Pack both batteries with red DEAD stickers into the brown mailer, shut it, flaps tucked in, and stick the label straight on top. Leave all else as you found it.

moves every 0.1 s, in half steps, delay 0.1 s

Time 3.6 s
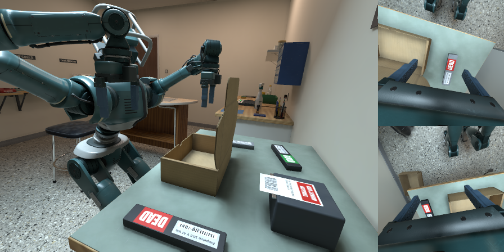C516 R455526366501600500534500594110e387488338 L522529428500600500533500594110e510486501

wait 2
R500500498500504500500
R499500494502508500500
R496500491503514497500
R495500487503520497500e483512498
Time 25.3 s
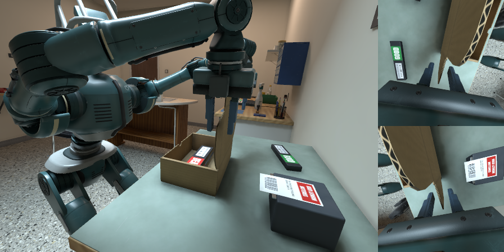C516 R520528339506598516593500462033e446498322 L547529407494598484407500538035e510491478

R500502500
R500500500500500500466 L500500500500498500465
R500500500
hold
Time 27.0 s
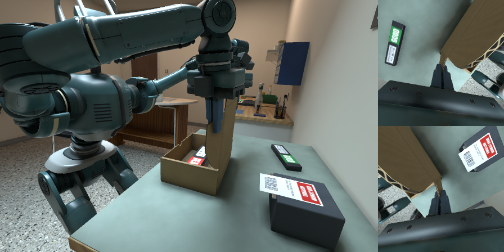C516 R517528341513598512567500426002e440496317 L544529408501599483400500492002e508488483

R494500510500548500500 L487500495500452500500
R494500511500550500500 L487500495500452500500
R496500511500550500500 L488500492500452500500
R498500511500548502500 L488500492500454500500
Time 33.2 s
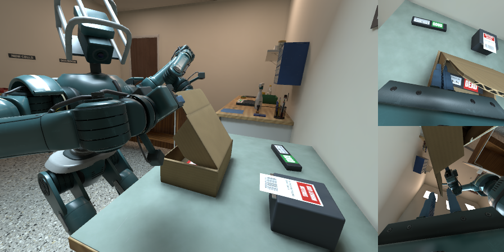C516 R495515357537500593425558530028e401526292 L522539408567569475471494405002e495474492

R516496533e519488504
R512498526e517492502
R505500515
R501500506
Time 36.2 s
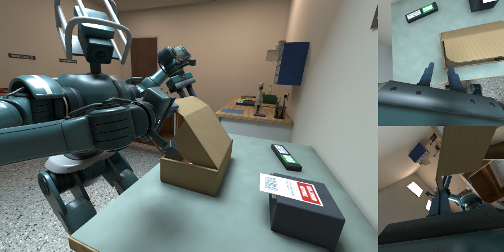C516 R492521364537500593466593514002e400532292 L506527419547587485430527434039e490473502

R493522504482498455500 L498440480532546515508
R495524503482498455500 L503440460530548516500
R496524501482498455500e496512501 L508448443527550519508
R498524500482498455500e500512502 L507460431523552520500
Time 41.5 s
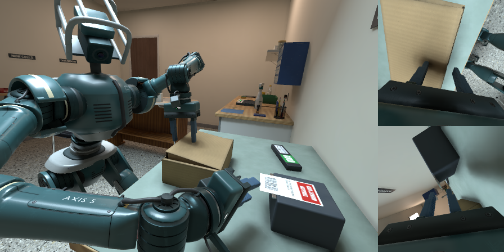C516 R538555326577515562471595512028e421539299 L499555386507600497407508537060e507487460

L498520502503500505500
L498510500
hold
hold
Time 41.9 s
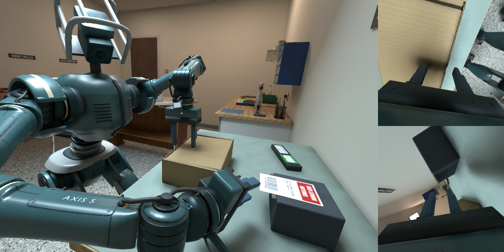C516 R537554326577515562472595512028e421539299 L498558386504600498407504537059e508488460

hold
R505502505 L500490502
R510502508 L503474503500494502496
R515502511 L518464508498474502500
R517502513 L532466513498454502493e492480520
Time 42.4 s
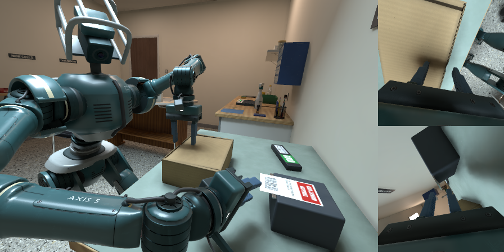C516 R539555328577515562472595512028e422540299 L500554387503600499405504530055e507487461

R520504516 L543474519498438502500e491480523
R520504516 L548480522498432500495e493484524
R518502515 L550482524498430500500e495488524
R515502511 L550482522498430500495e495488522
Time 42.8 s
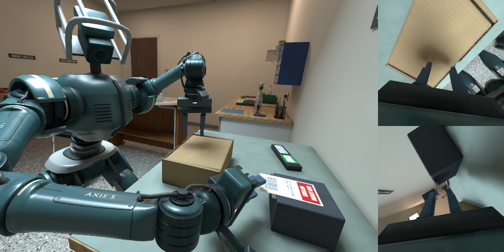C516 R543555331577515562471595512028e426540301 L509549391503600499402503483045e506483466

R510502508 L550484522498430500500e494490518
R507502505 L550484522498430500495e493490516
R505500505 L548482522498430500500e495490515
R505500503500500500486 L548482522498430500495e495490513
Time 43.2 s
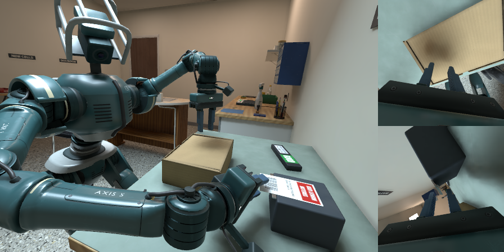C516 R545556332577515562471595512028e428540302 L520545396503600499423502436035e505481470

R502496502 L548484522498432500500e494490510
R502492500500500500484 L543486519498438502500
R502486498 L532488515498452500500
R502488498500500500494 L521492510498468500500
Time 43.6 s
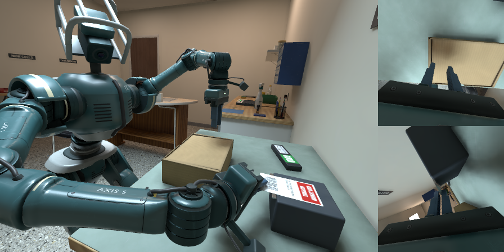C516 R545554332577515562471595512004e428540302 L529542400502600499458500409030e504480472

L511496504
L504500501500496500500
hold
hold
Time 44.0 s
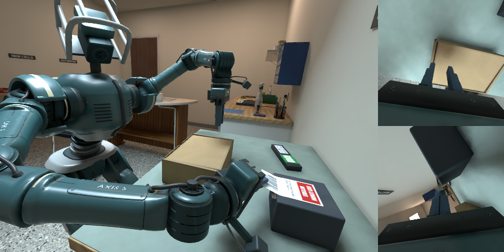C516 R546553332577515562472595512000e428539302 L530542400502600499464500407030e504480472

R500502500
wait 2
R498494500
R496486501
R491470504
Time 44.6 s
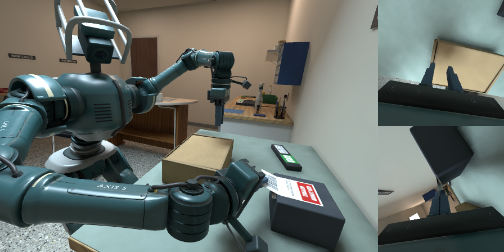C516 R546552332577515562472595512000e428538302 L530542400502600499464500407030e504480472

R485456505
R481446508
R476446513
R466450530500500502500
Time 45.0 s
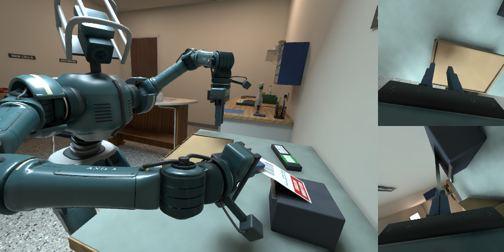C516 R542542334577515562471595512000e424533299 L530542400503600499464500407030e504480472

R456460551503500503500
R449472567503498505500
R449480575503498505500
R449486577503498505500
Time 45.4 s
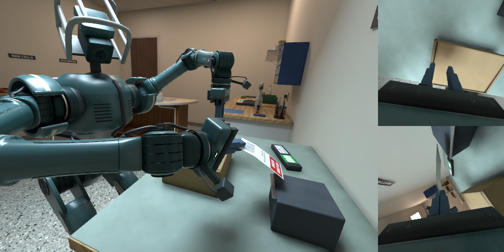C516 R530535349576517563468594513000e416526296 L530542400502600499464500407030e504480472

R448492579503498503500 L500500498
R448496579503496503500 L498502490
R448500579503496505500 L496504480
R449504577504498507500 L492508465
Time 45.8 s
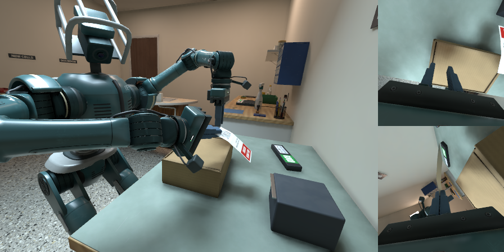C516 R519535366574518565464592515000e412519295 L529542397503600499464500407030e504480470

R449510577502500508500 L489510449
R450524570502500510500 L487514441
R454534561502500510500 L487514439
R462542541502500508500 L486518446
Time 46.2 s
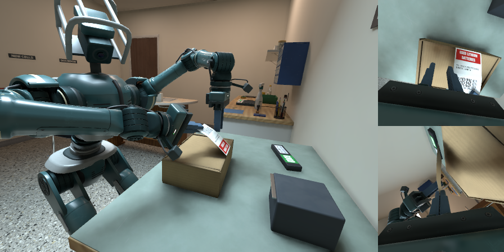C516 R509540379573522564459590516000e413510296 L527545385502600499464500407030e504482459

R469542527 L484520448500500500500
R476542511 L489524457
R479538509 L488524464
R487528505 L490520475
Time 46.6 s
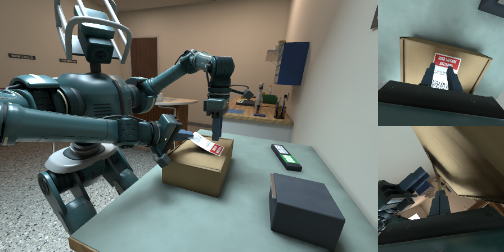C516 R504548382573522565458589517000e413514295 L524550377502600499464500407030e503485450

R493518504 L495512485
R496508501
R498502500 L500502498
hold
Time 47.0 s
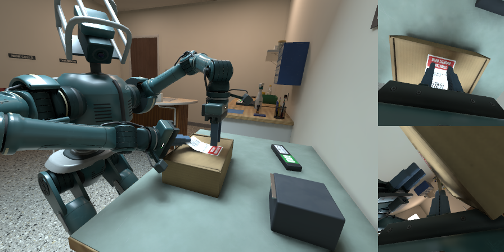C516 R504550382573522565458589517000e413516295 L524551376502600499464500407030e503486448

hold
L500506500
L500512500
L502520500e500502498
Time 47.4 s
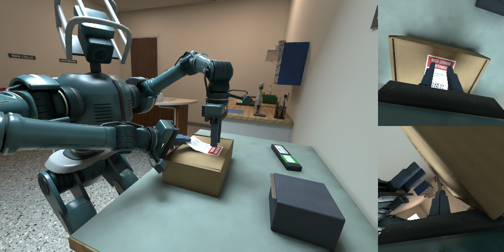C516 R504550382573522565458589517000e413516295 L524553376502600499464500407030e504486448

L502526500
L502524500
L500518500
L500510500
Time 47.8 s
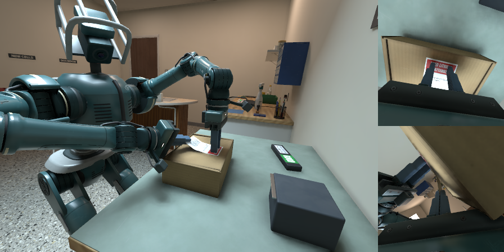C516 R503550382573522565458589516000e413516295 L524557376502600499464500407030e504487448

L500510500
hold
hold
R500500500500500500513
hold
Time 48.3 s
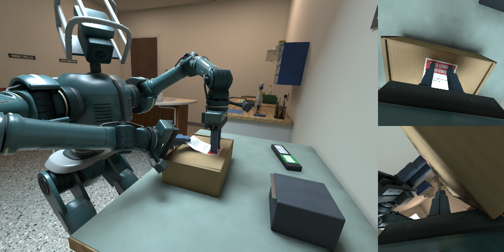C516 R503550382573522565458589517008e413516295 L524557376503600499464500407030e504487448

hold
hold
R498498498 L500504500
R492496502 L500494502
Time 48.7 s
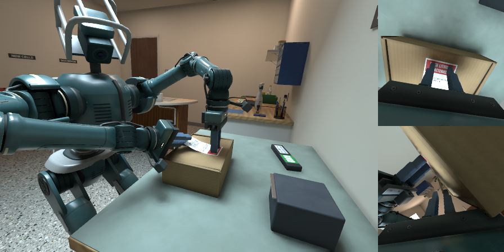C516 R503550382573522565458589517013e413516295 L524557376503600499464500407030e504487448

R484490503 L485490507
R474484504 L462488515
R467478489 L452496517
R467476460 L464508514
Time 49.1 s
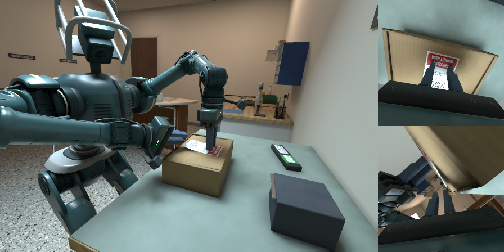C516 R498547382573522565458589517013e408513294 L518555378503600499464500407030e503484451

R466476438500500500503 L481516506
R465474426 L494518501
R467470425500500500511 L498514500
R470470429
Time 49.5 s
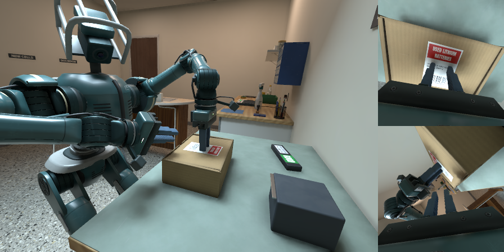C516 R491541367573522564458589517025e389515292 L516557379503600499464500407030e503484452

R471470433500500502515 L498506500
R471470435 L498496500
R472468437500498500509 L483490506
R474468440 L462488515
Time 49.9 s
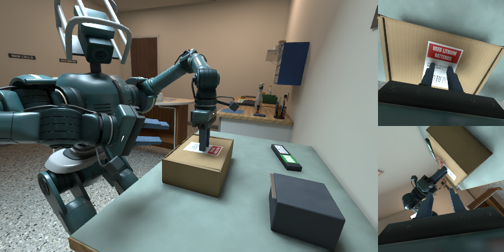C516 R485534353573523565457589516045e374519293 L514556379502600499464500407030e503483452

R480476455 L455498518
R489488478 L466510514
R499498494 L481516508
L493518504
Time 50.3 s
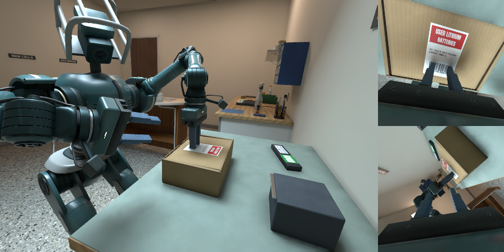C516 R482531347572523565458589516045e369521294 L507557382503600499464500407030e502480455

L498514500
hold
L498514500500500502497
L498514500500500502497
hold
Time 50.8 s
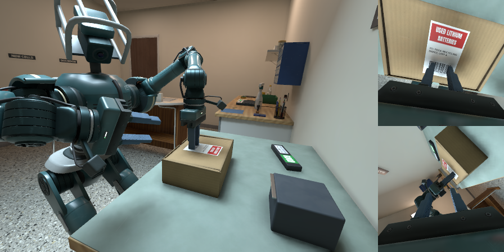C516 R482531347573523565458589516045e369521294 L507557382503600499464500407028e502480455

hold
hold
L498502498
L498490500500500500503e492490502
L501470512
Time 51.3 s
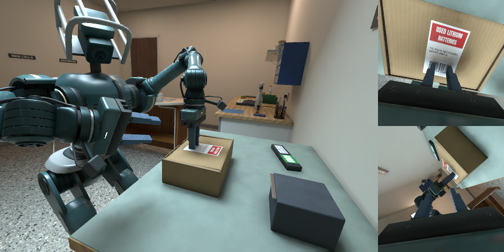C516 R482531347572523565457589516045e369521294 L507557382503600499464500407029e501480455

L504452528500500500511
L512450553
L516458574500500500510
L518462588
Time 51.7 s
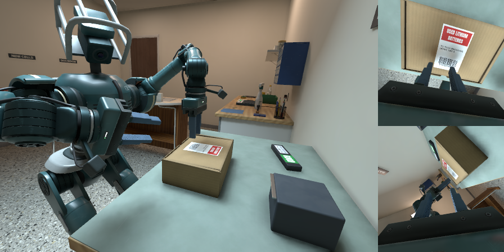C516 R482531347572523565458589516045e369521294 L509546395503600499464500407050e500476466

L518464590500500500510
R500500500 L518464590
L518464590500500502509e483498590
L517464586
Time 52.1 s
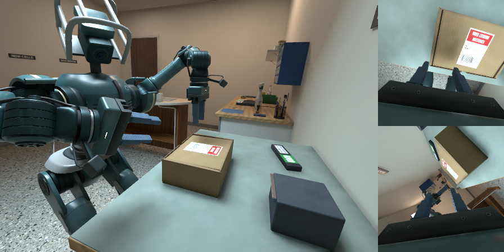C516 R482531347572523565457589516045e369521294 L513540411503600498464499407067e498475486

L515468577502500500503
L511478557
L506486536
L503494516
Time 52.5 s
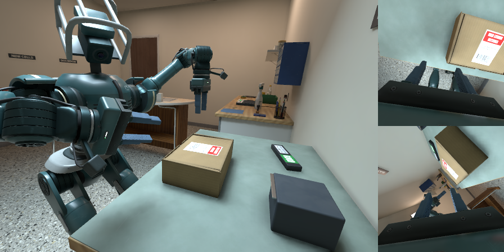C516 R482531347572523565458589516045e369521294 L515534424503600499464500407070e495477498

hold
hold
L500500500
hold
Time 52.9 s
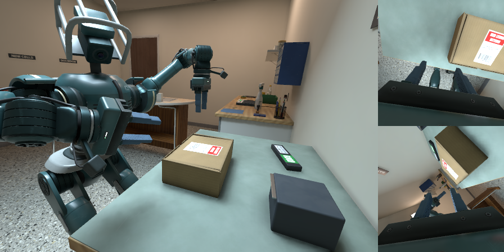C516 R482531347572523565458589516045e369521294 L515534425503600499464500407070e495477498

hold
hold
hold
hold
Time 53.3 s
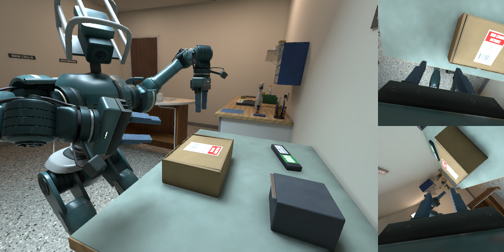C516 R482531347572523565458589516045e369521294 L515534425503600499464500407070e495477498

done
